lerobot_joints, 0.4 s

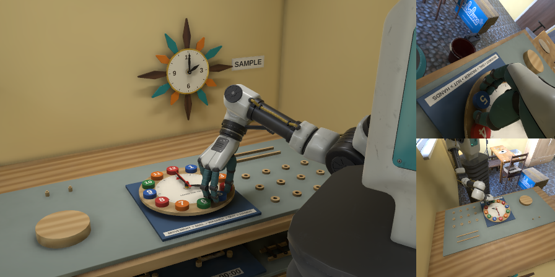R joints 25 18 84 55 -102 -75, 474 -252 59, 0 0 -100, 12 99 0, 38, tips 15 20 125, 24 74 126, 6 72 125, -10 41 58, -22 40 53. Torso joints 451. Base. Camera -48 577 590, 52 -77 -37, -83 -56 0
{"j1.pos": 24.5, "j2.pos": 18.4, "j3.pos": 84.1, "j4.pos": 55.2, "j5.pos": -101.7, "j6.pos": -74.7, "grip.pos": 40, "thumb_x.pos": 14.6, "thumb_y.pos": 19.7, "thumb_z.pos": 124.8, "index_x.pos": 24.5, "index_y.pos": 73.7, "index_z.pos": 125.6, "middle_x.pos": 6.4, "middle_y.pos": 72.1, "middle_z.pos": 124.9, "ring_x.pos": -10.4, "ring_y.pos": 41.4, "ring_z.pos": 58.0, "little_x.pos": -21.7, "little_y.pos": 40.4, "little_z.pos": 52.7, "t1.pos": 451.4, "forward.pos": 0.0, "left.pos": 0.0, "turn_left.pos": 0.0}

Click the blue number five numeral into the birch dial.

{"j1.pos": 24.6, "j2.pos": 18.5, "j3.pos": 85.0, "j4.pos": 55.4, "j5.pos": -102.3, "j6.pos": -73.9, "grip.pos": 41, "thumb_x.pos": 15.0, "thumb_y.pos": 20.1, "thumb_z.pos": 124.7, "index_x.pos": 23.5, "index_y.pos": 73.7, "index_z.pos": 125.6, "middle_x.pos": 6.3, "middle_y.pos": 76.7, "middle_z.pos": 125.6, "ring_x.pos": -10.4, "ring_y.pos": 40.8, "ring_z.pos": 63.9, "little_x.pos": -21.5, "little_y.pos": 39.4, "little_z.pos": 58.3, "t1.pos": 451.4, "forward.pos": -0.2, "left.pos": 0.0, "turn_left.pos": 0.0}
